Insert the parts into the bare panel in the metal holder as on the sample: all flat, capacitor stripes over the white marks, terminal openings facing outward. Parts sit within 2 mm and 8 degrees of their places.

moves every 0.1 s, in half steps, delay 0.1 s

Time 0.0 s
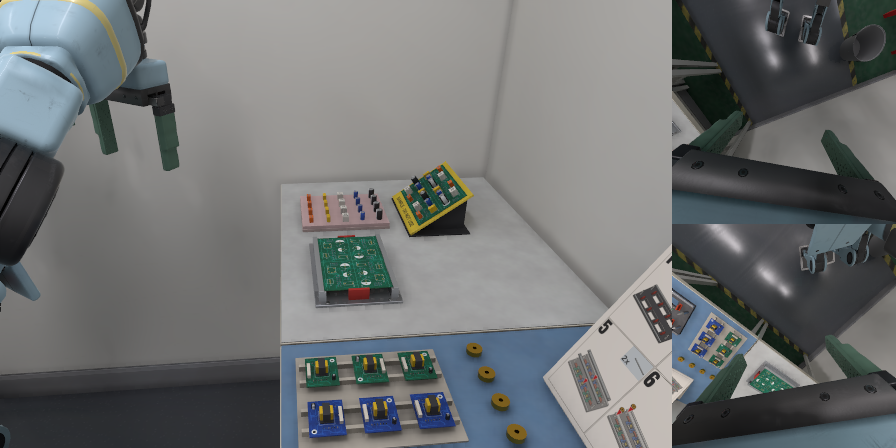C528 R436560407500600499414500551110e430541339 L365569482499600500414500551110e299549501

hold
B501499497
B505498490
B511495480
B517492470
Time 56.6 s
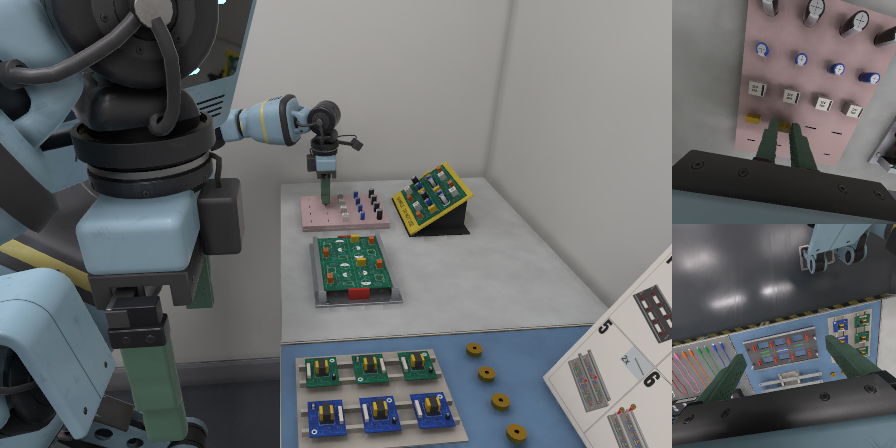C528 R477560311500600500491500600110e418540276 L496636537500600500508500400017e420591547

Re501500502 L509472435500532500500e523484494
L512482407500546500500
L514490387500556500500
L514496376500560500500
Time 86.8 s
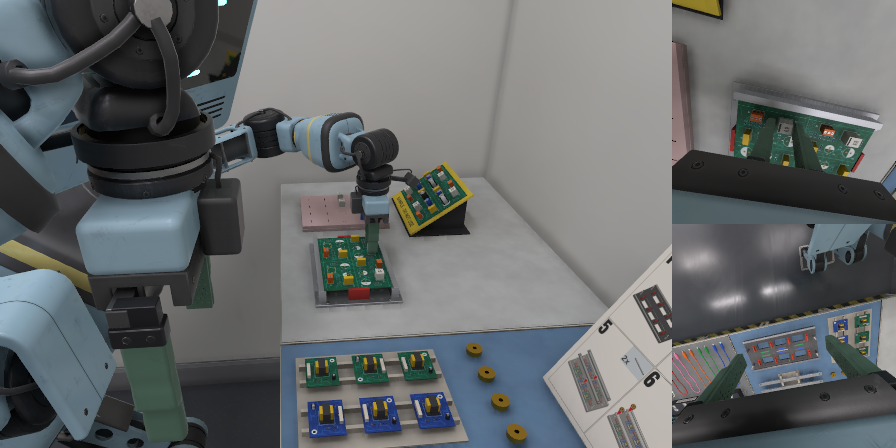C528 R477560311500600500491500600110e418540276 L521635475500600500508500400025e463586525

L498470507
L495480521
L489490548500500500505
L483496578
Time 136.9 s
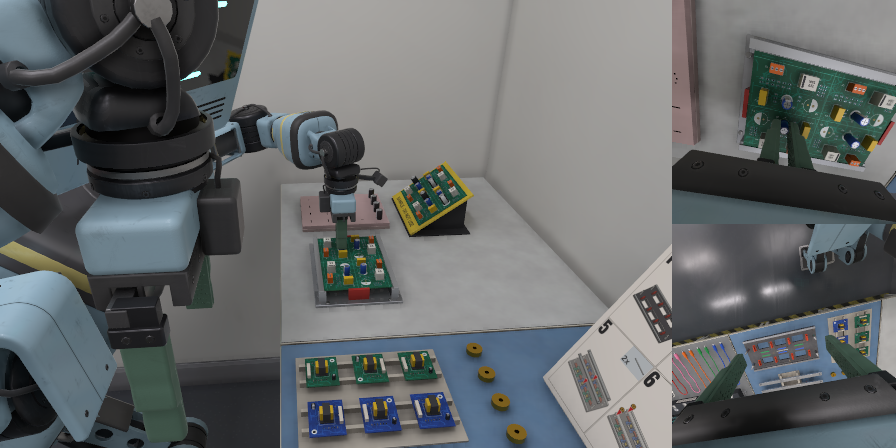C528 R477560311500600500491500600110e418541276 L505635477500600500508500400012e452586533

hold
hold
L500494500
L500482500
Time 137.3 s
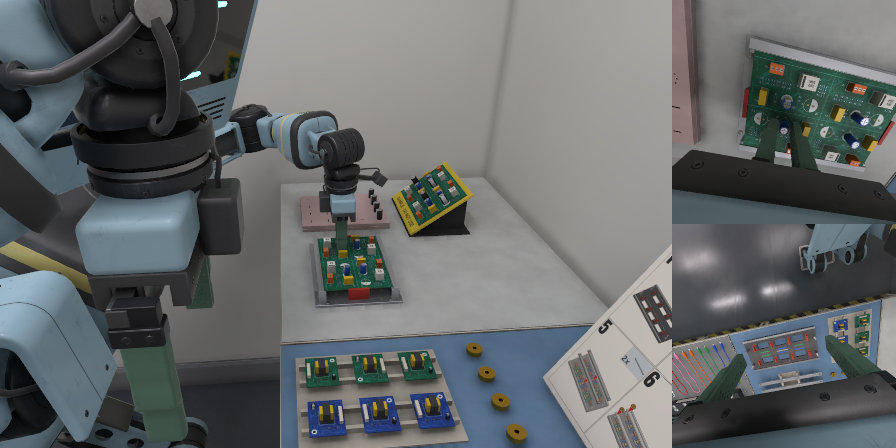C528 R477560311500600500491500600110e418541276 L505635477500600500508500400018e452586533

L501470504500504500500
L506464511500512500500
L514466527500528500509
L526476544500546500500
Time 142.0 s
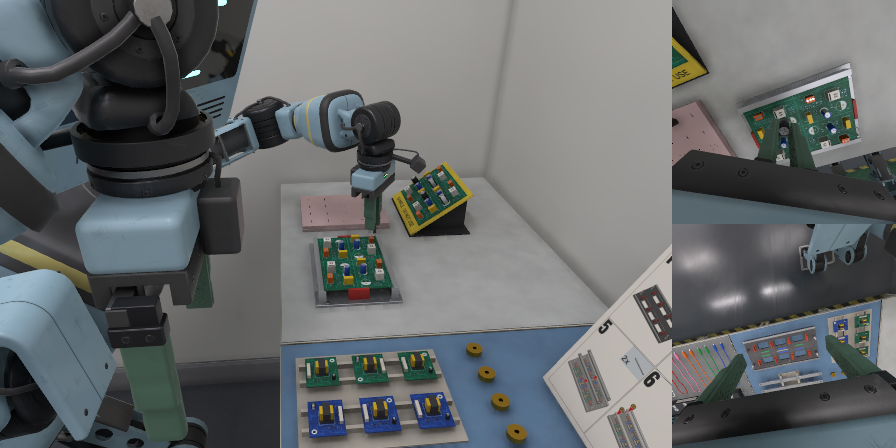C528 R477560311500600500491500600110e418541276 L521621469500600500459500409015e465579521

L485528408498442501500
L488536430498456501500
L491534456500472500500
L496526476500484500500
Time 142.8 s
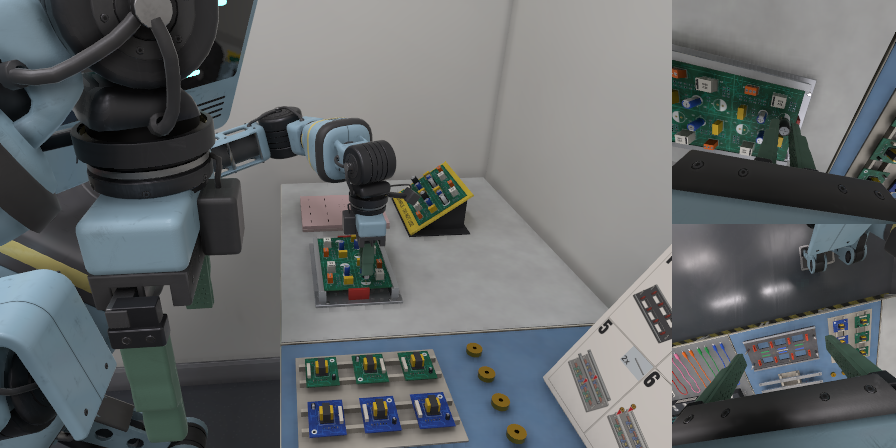C528 R477560311500600500491500600110e418541276 L517631446500600500508500400015e474581510

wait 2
L500504500
L499510498
L497510499
L500508500
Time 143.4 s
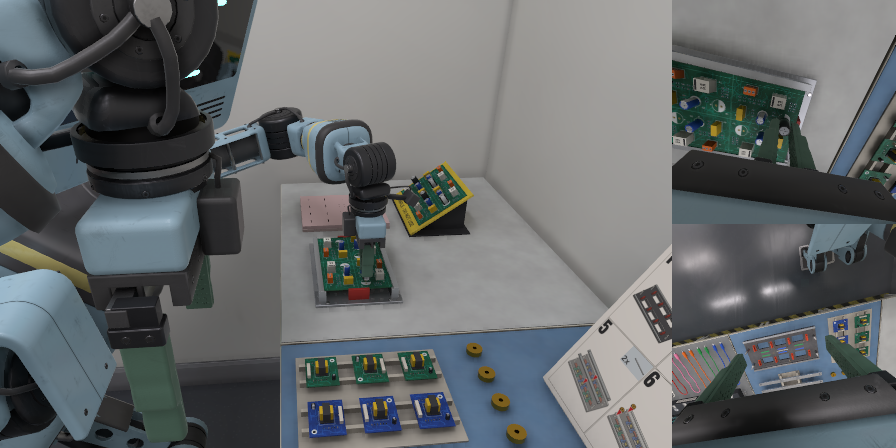C528 R477560311500600500491500600110e418541276 L517632446500600500508500400015e474582510

L503504503
L504502505
hold
hold
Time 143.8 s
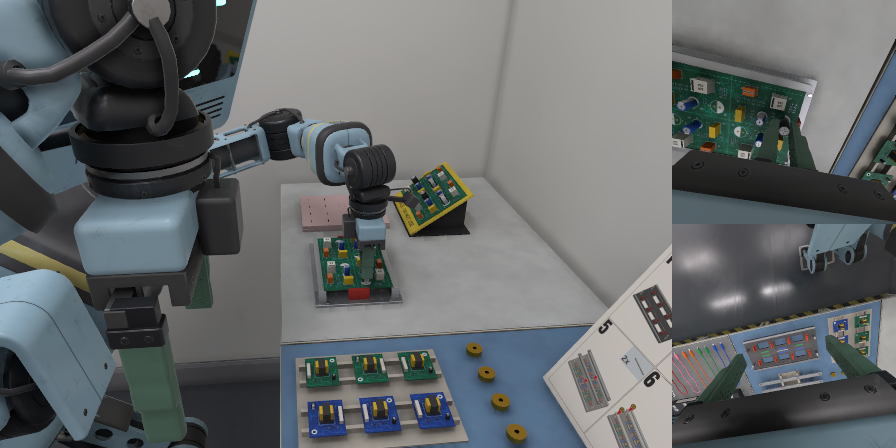C528 R477560310500600500491500600110e418541276 L517633446500600500508500400015e474582510

L497500499
L497500497
L497504499
L500508500
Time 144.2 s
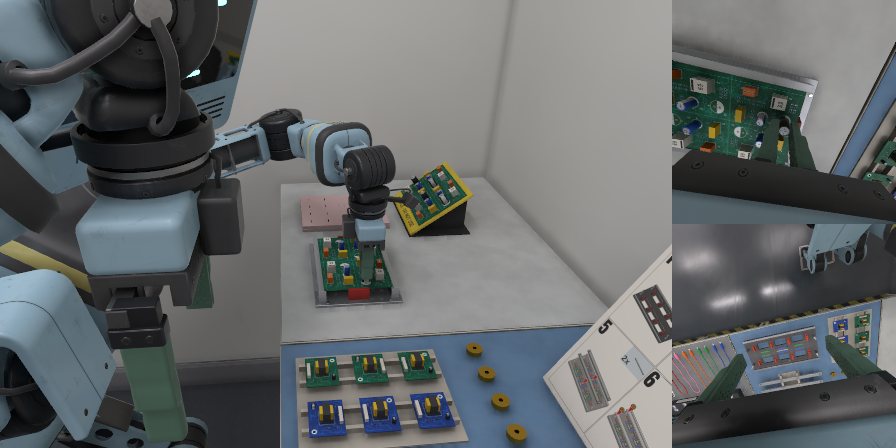C528 R477560311500600500491500600110e418541276 L516633446500600500508500400015e474582510

hold
hold
hold
L500500500500500500515
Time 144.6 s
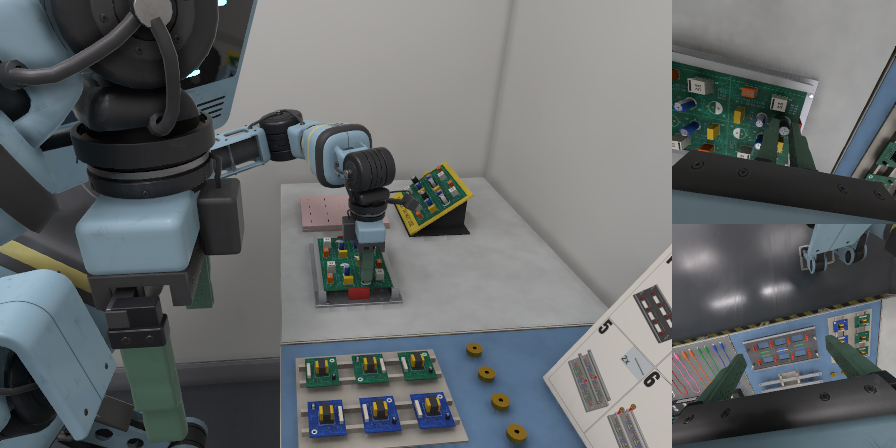C528 R477560311500600500491500600110e418541276 L516634446500600500508500400015e474583510

L500500500500500500507
hold
hold
hold
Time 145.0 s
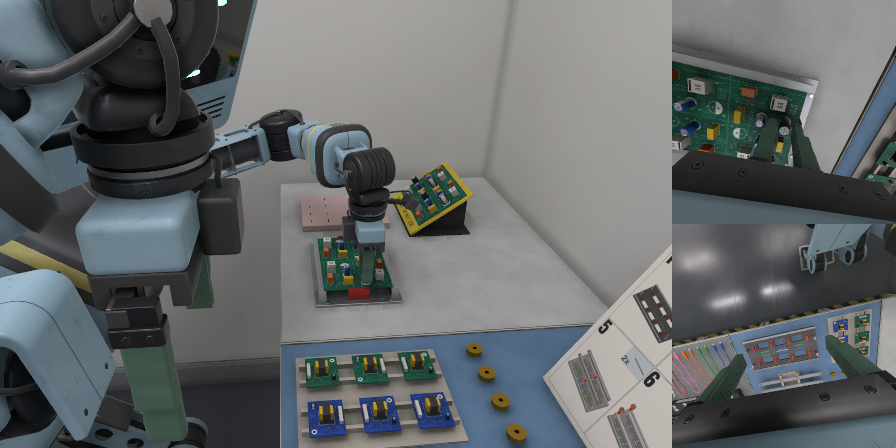C528 R477560311500600500491500600110e418541276 L516634446500600500508500400022e474583510

hold
L500494500
L500482500
L500470500e497480499
L500466500e496478495
L500470506500504500500e496486501
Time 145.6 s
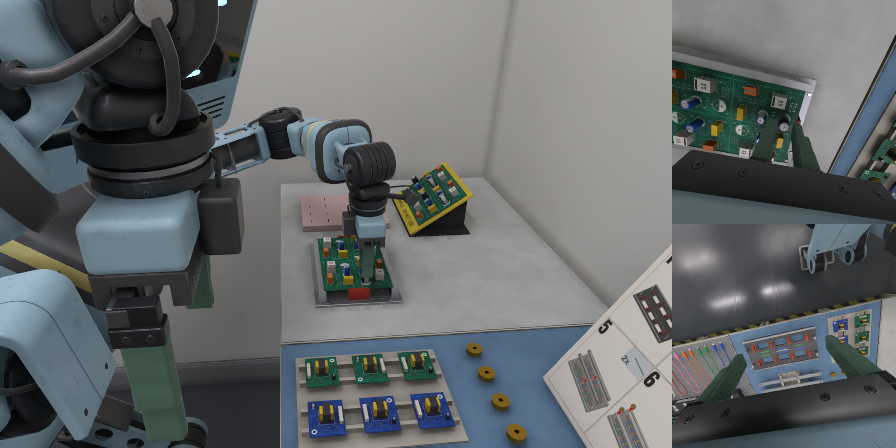C528 R477560311500600500491500600110e418541276 L516631446500600500508500400022e474581510

L502478518500512500500e489490512
L507488544500524500505
L510496573500538500500
L514500595500550500500
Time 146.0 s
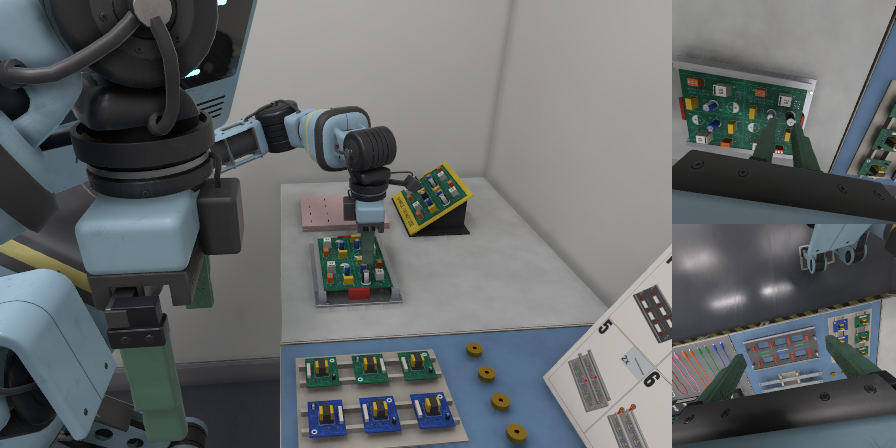C528 R477560310500600500491500600110e418540276 L517625450500600500499500400022e472579513

L516500609500558500500
L516500615500560500500
L516500615500562500500
L516500615502564499500
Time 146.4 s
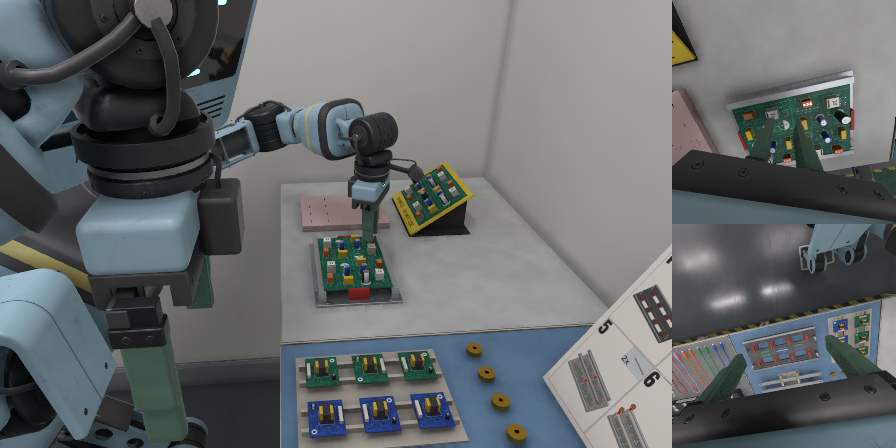C528 R477560311500600500491500600110e418541276 L520625473500600499459500409027e463582524

L516500615502564499500
L516502613502562499500e467502528
L516506615502562499500
L516510613502562499500
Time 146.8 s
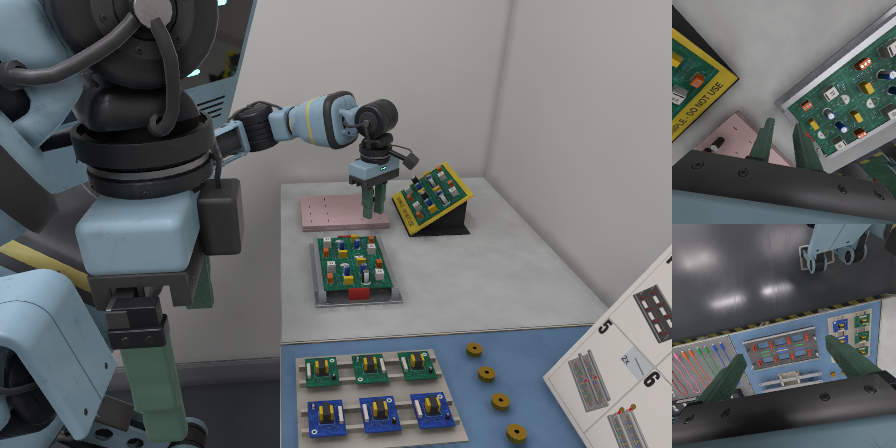C528 R477560311500600500491500600110e418541276 L524626497500600500423500437027e455584531

L517518610502562499500
L515524598502554499500
L510524579500544500500
L508522554502532499500
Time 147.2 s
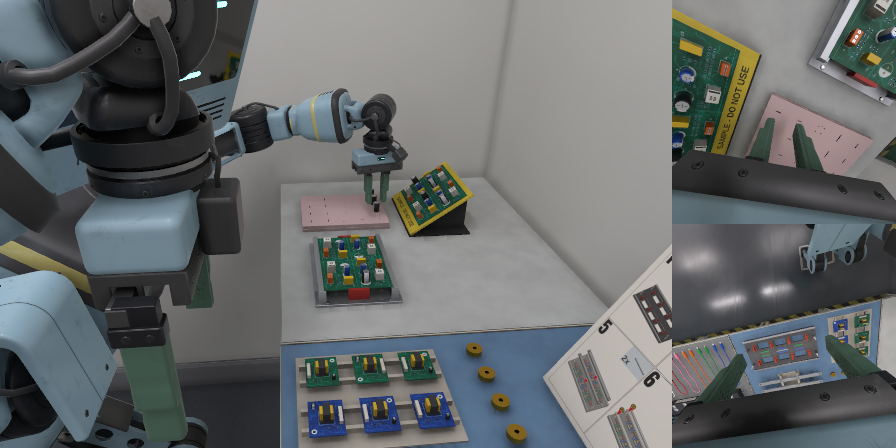C528 R477560311500600500491500600110e418541276 L527629519500600500404500471027e452587533

L505514534502518499500
L503506516502510499500
L502502506
L500500500500500500500
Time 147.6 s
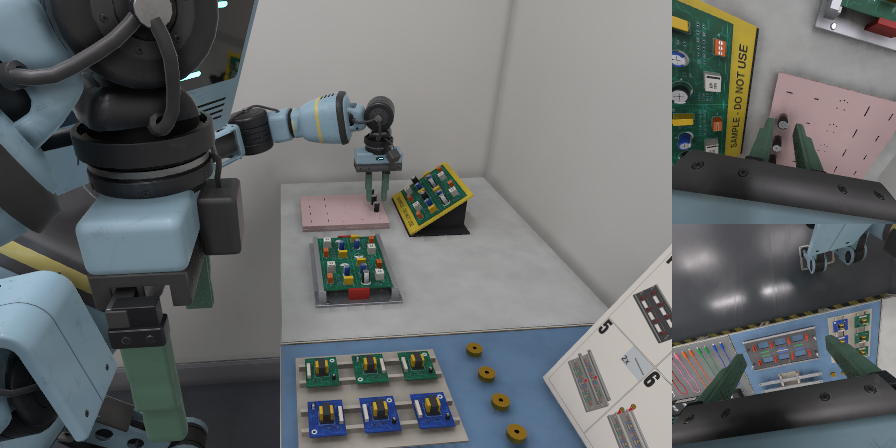C528 R477560311500600500491500600110e418541276 L528632529500600500400500492027e452588534

hold
L500500500
L500506500
L500516500
L500522500
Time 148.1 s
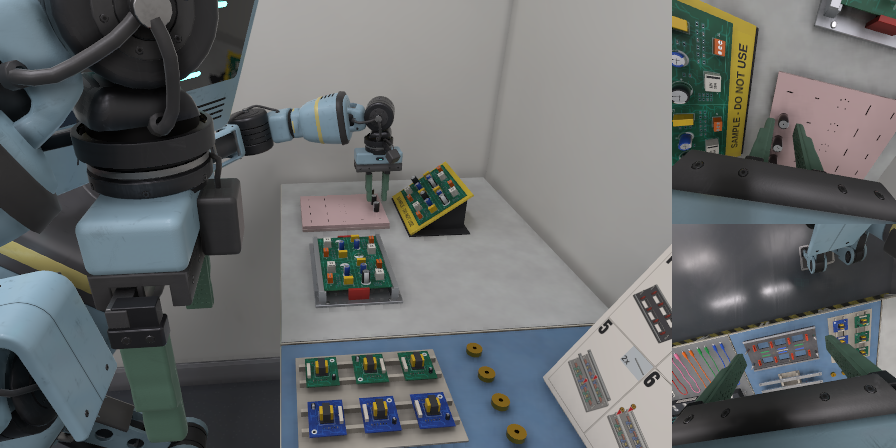C528 R477560311500600500491500600110e418541276 L528633529500600500400500492027e452588534

L502518499
L502512499500500500495
L500506500
hold
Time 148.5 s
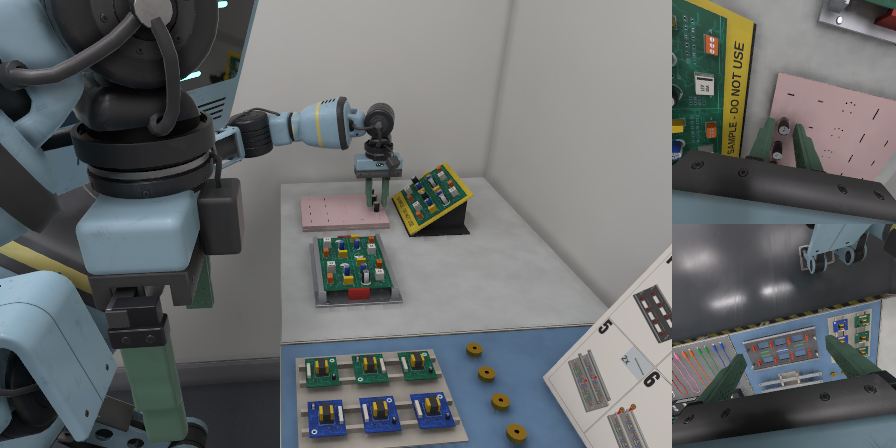C528 R477560311500600500491500600110e418541276 L529636529500600500400500492027e452590534

hold
L500500500500500500487
hold
hold
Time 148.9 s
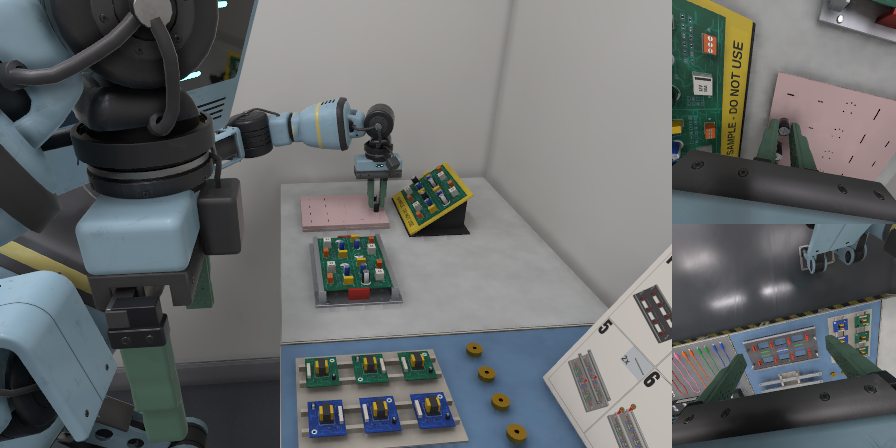C528 R477560311500600500491500600110e418541276 L528637529500600500400500492015e452590534

hold
L500494500
L500482500
L498468494500496500500
L496456482500488500500e501476497
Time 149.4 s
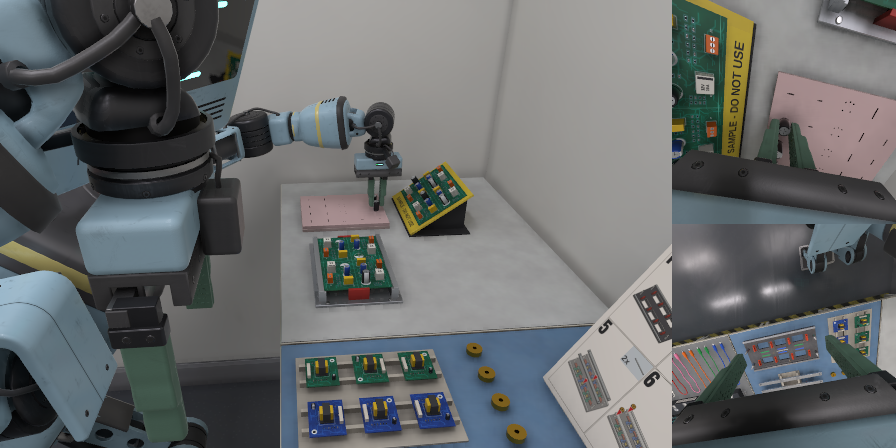C528 R477560311500600500491500600110e418541276 L528636530500600500400500492015e452589534

L491452463500472500500
L485456439500454500500
L481468422500440500500
L477478410498432501500
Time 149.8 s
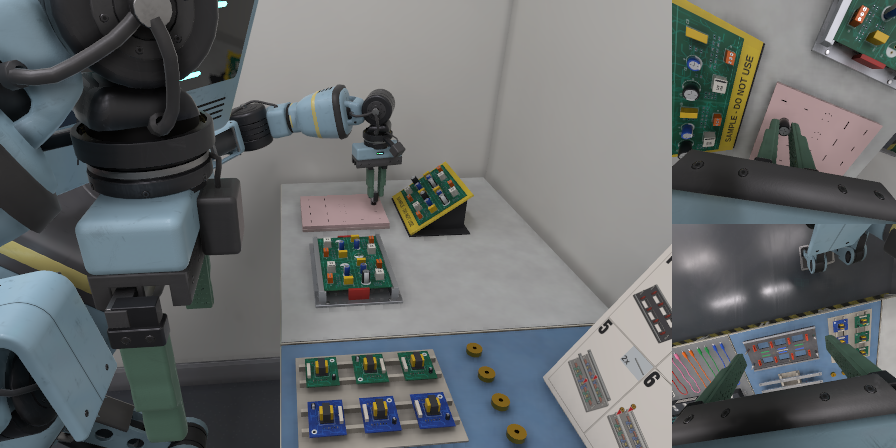C528 R477560311500600500491500600110e418541276 L527626522500600500404500472015e452585534

L476488405498428501500
L477496404498428501500
L477500404498428501500e511492490
L477500404498426501500e514490487
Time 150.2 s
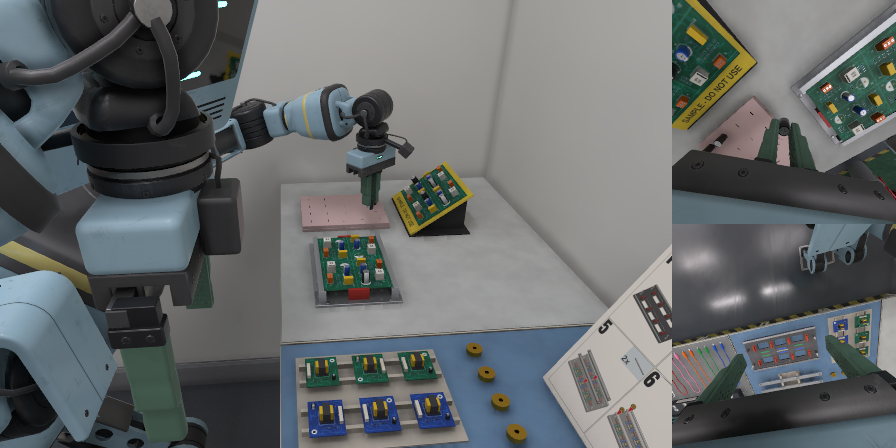C528 R477560311500600500491500600110e418541276 L522623502500600501431501428015e453584533

L478502406498426501500e519488483
L479508408498428501500
L480516418498436501500
L483526434498448501500
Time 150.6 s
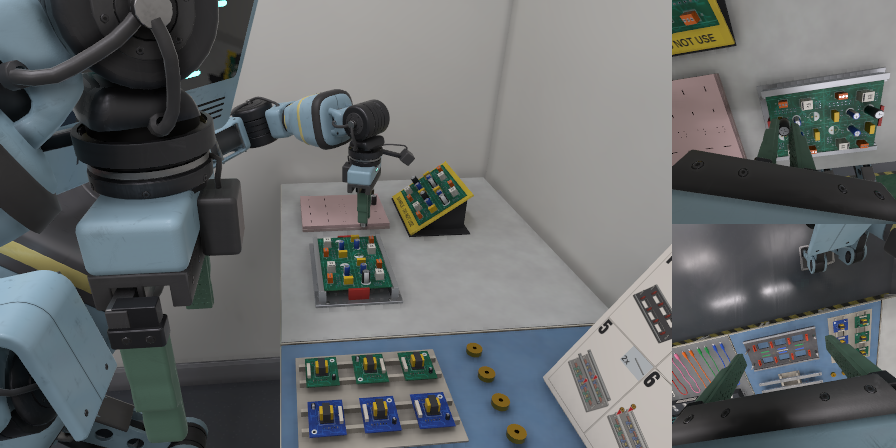C528 R477560311500600500491500600110e418541276 L517623482500600500478500403015e457582529

L489530455498464501500
L495528472500478500500
L497522486500488500500
L500514494
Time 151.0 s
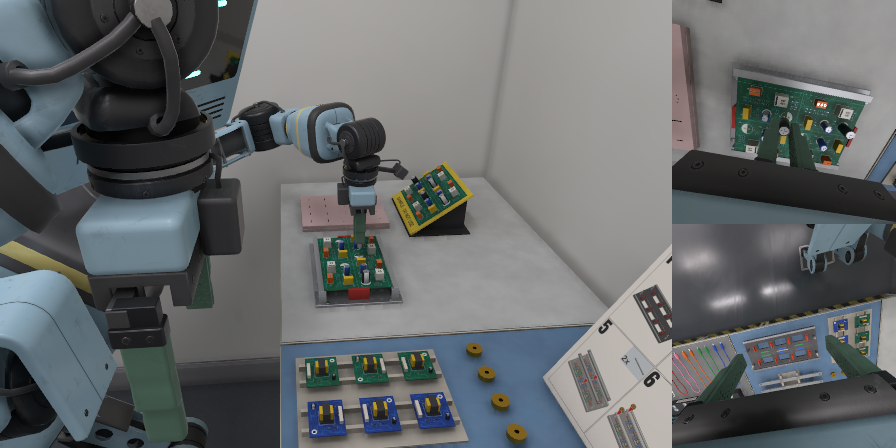C528 R477560311500600500491500600110e418541276 L514628471500600500505500400015e461583526

L500508500
hold
hold
hold
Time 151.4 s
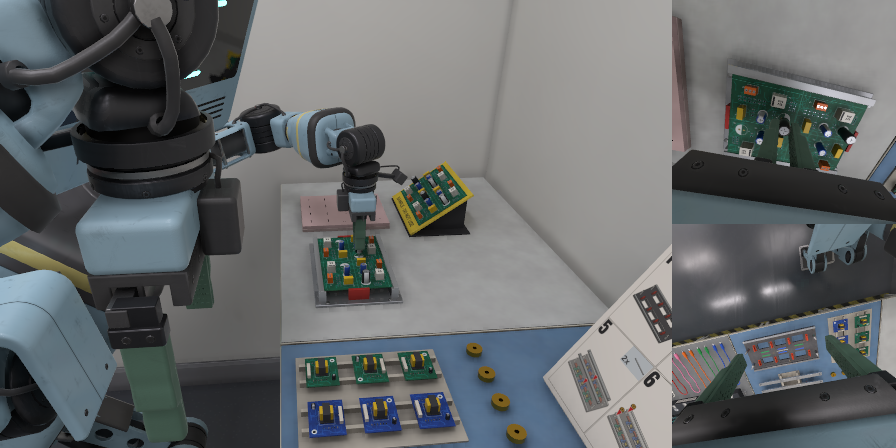C528 R477560311500600500491500600110e418541276 L514631470500600500508500400015e461584526

L500504500
L500508500
L500510500
L500506500
L500504500
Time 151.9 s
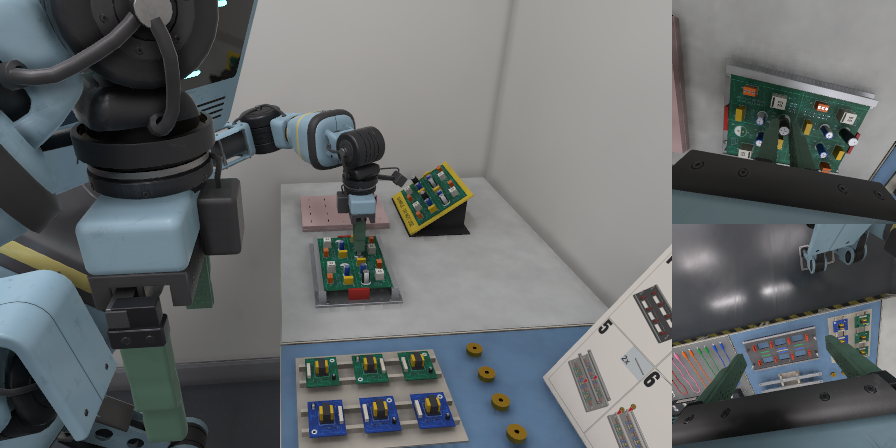C528 R477560311500600500491500600110e418541276 L514633470500600500508500400015e461585526

L503502503
hold
L501498502
L498498501
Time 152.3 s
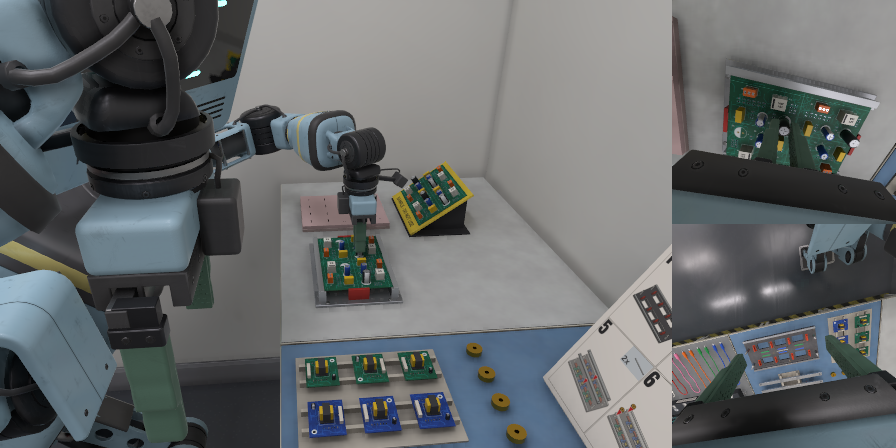C528 R477560311500600500491500600110e418541276 L515633470500600500508500400015e461585526

L495500498
L497504499
L500508500
hold
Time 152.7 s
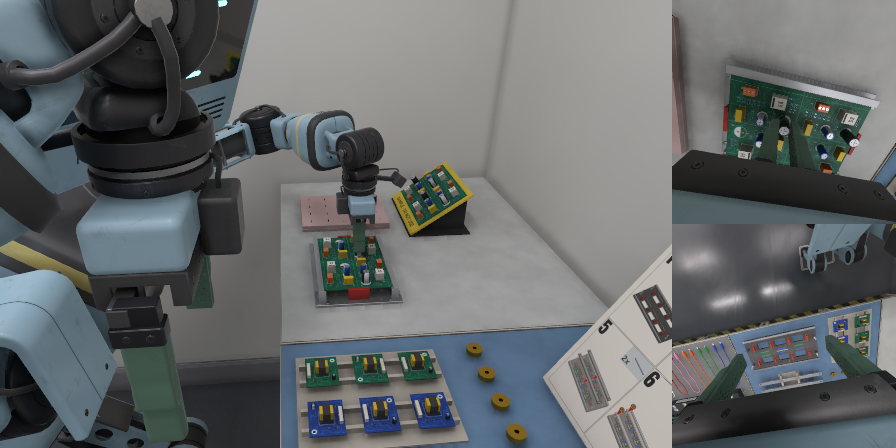C528 R477560311500600500491500600110e418541276 L514633470501600500508500400015e461585526

hold
hold
L500502500500500500515
L500502500500500500507
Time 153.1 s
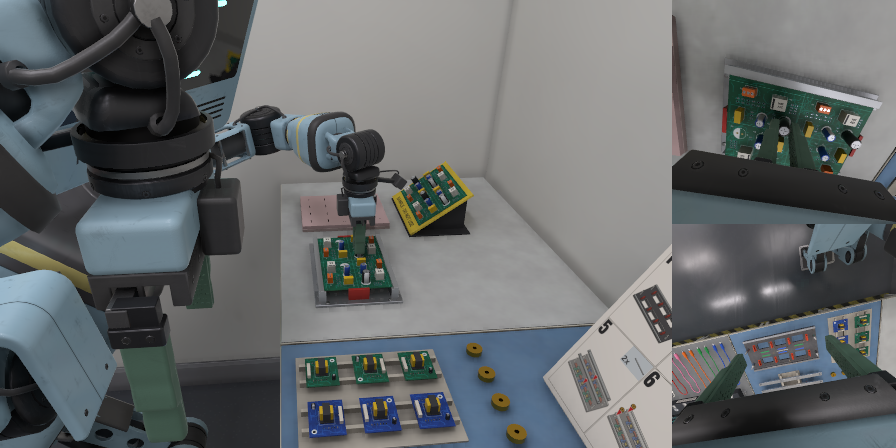C528 R477560311500600500491500600110e418541276 L514634470500600500508500400015e461585526

hold
hold
L500492500
L500480500
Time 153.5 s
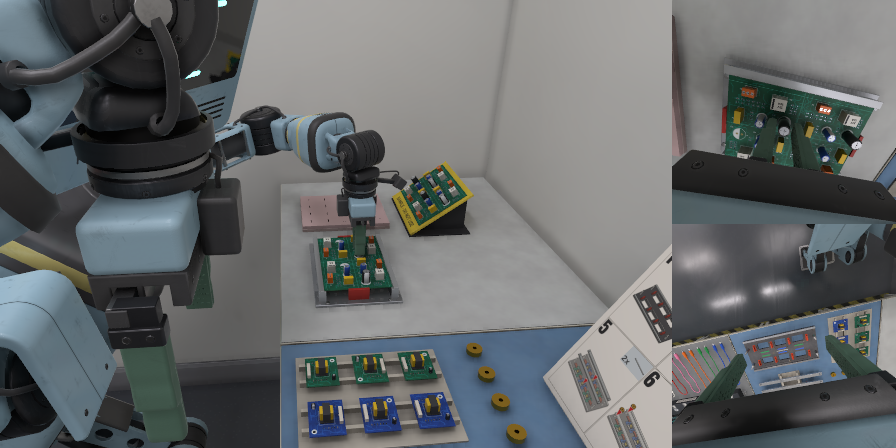C528 R477560311500600500491500600110e418541276 L514634470500600500508500400022e461585526

L500470500
L500466500
L500468506500504500500
L502478518500512500500
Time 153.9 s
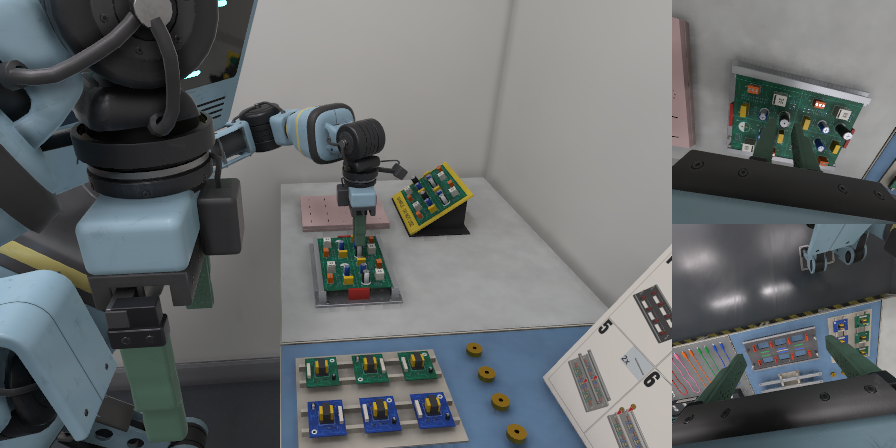C528 R477560311500600500491500600110e418541276 L514628470500600500508500400022e461583526

L509490544500528500505e483492512
L514496571500546500500
L518498593500560500500
L520500605502568499500
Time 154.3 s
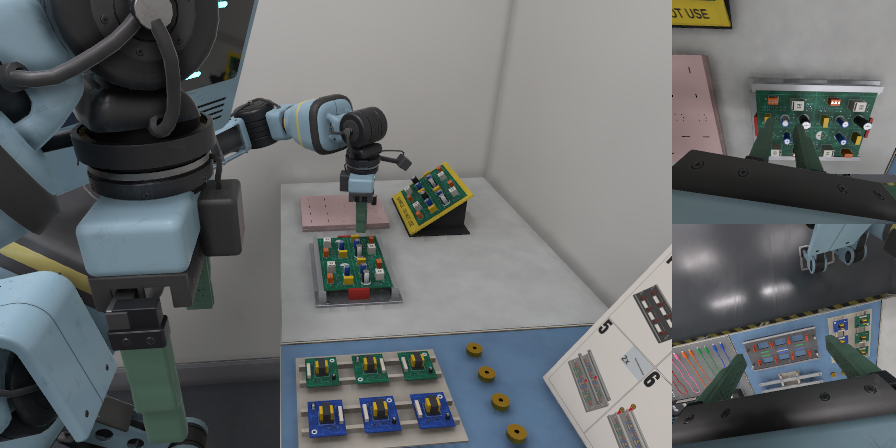C528 R477560310499600500491500600110e418541276 L516625479500600500488500401027e457582529

L522500611502572499500
L522500613502574499500
L522502611500574500500
L522506611502574499500e485500512
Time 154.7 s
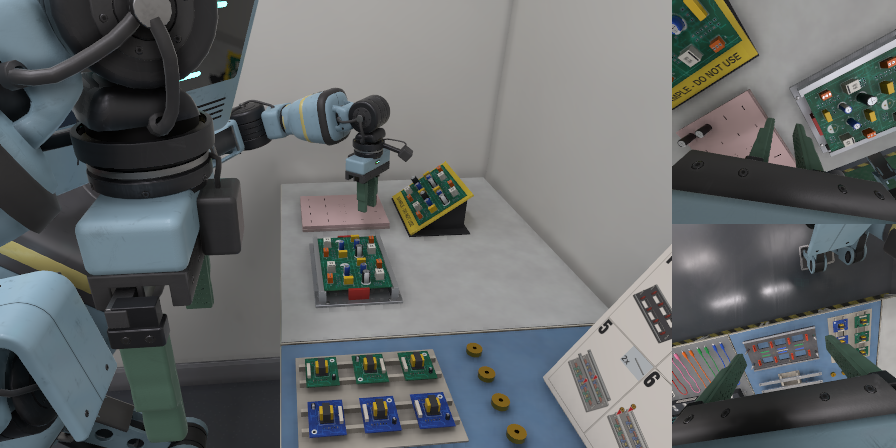C528 R477560311500600500491500600110e418541276 L521625506500600500435500424027e451585534

L522512611502572499500
L521516609502572499500
L519524597502564499500
L516526577501552497500
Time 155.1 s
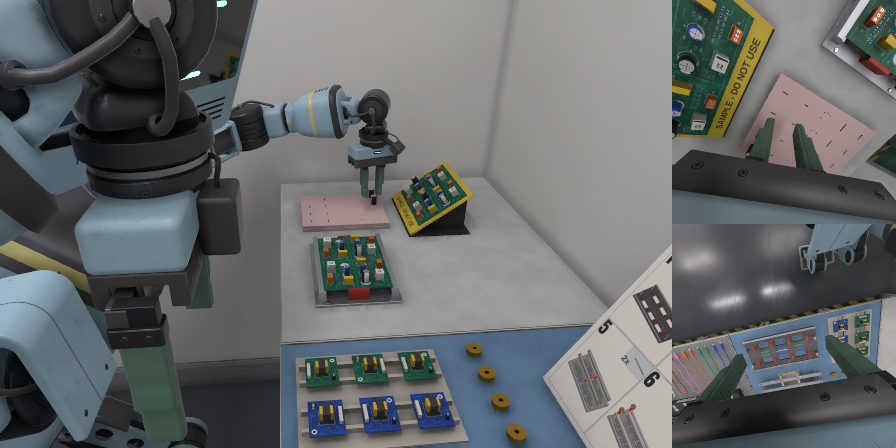C528 R477560311500600500491500600110e418541276 L525628529499600499405499468027e449586535

L512522553501536497500
L507514532502522499500
L505506515502512499500
hold
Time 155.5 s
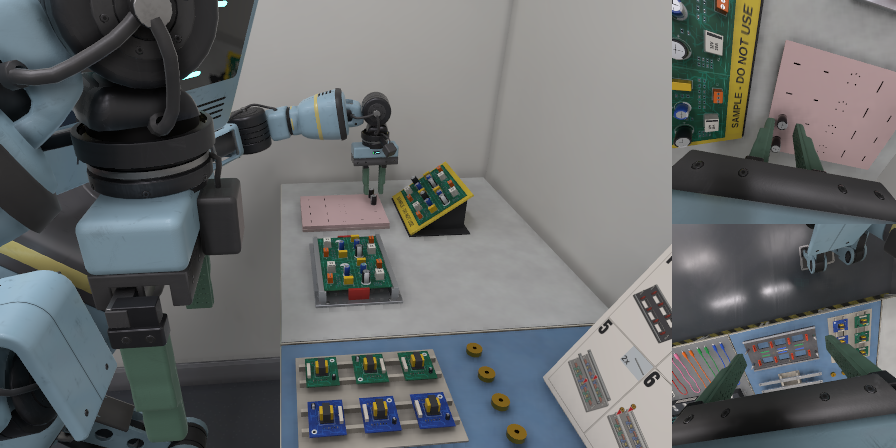C528 R477560311500600500491500600110e418541276 L527632540500600500400500491027e451588534

hold
hold
hold
L500510500
L500520500
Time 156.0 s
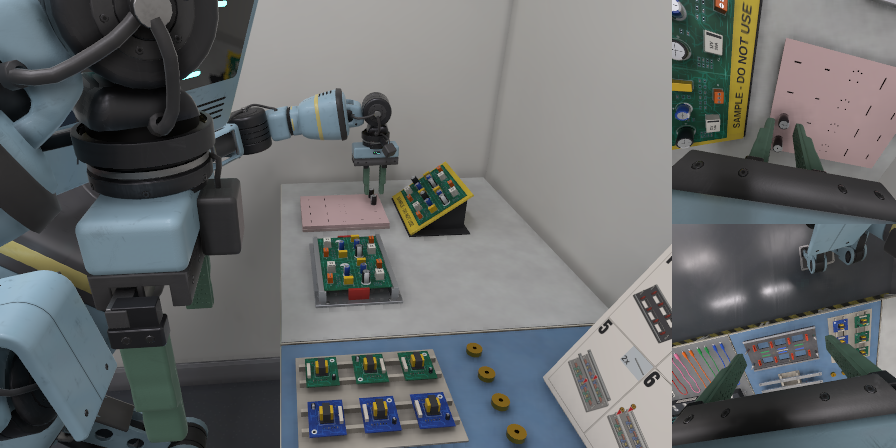C528 R477560311500600500491500600110e418541276 L528632540500600500400500492027e451588534

L500522500
L500516500500500500495
L500508500
L500504500500500500487
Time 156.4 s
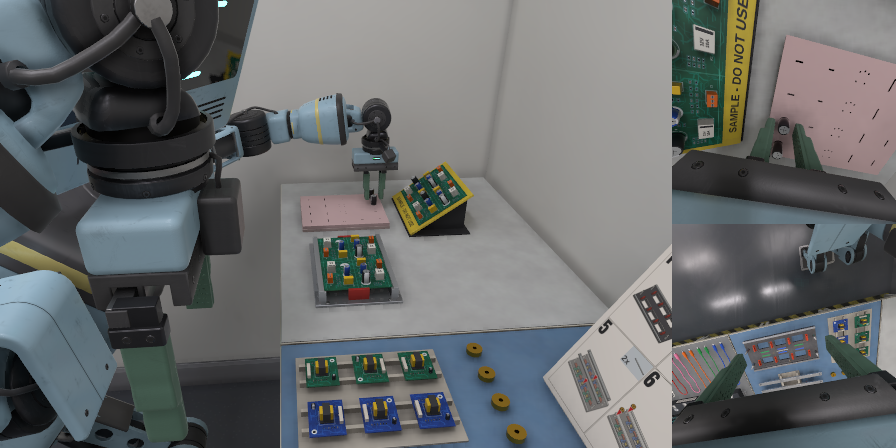C528 R477560311500600500491500600110e418541276 L528636540500600500400500492022e451589535

hold
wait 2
L500500500
L500490500
L499476498500502500500
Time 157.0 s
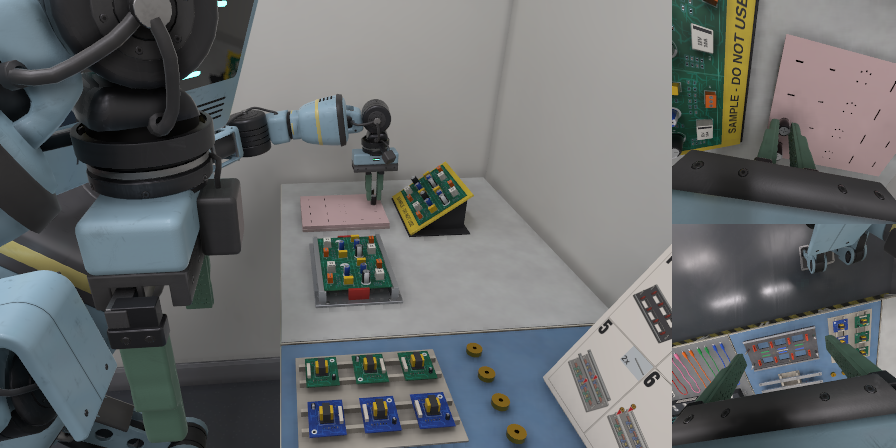C528 R477560311500600500491500600110e418541276 L528637540500600500400500492015e451590535

L495462485500508500500
L490454465500518500500
L484458436500536500500
L476466407501554502500
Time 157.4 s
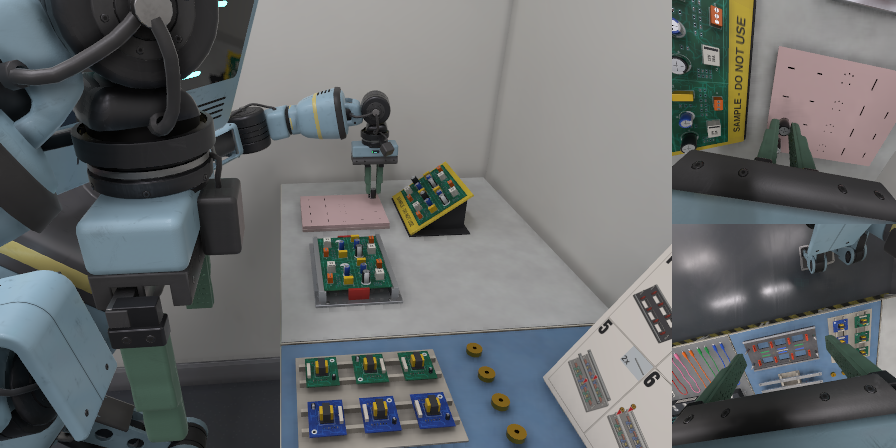C528 R477560311500600500491500600110e418541276 L527630536500600500400500498015e450587535

L469478386501566502500e491490505
L467486374500570500500e496490501
L466494372500572500500e507494495
L466500370499574503500e519496489
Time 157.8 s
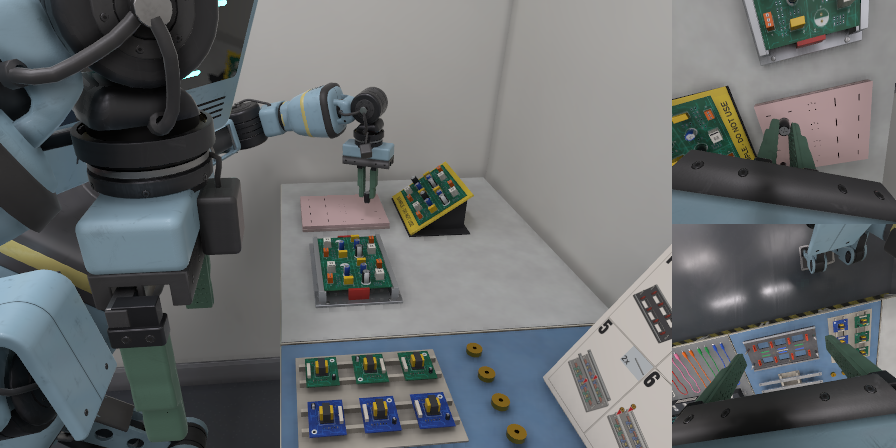C528 R477560311500600500491500600110e418541276 L522624517500600501407500536015e448585536

L468502369499574503500e528496482
L468502369500574500500e536494475
L468504371500572500500e540496469
L468508378498568501500e546500463
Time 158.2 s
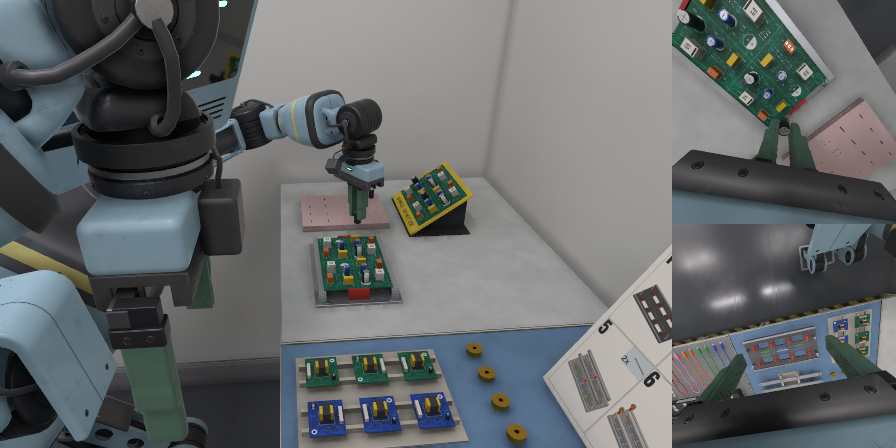C528 R477560311499600500491500600110e418541276 L514624486500600501445500583015e453584532

L473516397499558503500e543502464
L480522424501544502500e533504472
L487526451500528500500
L493526473498516501500
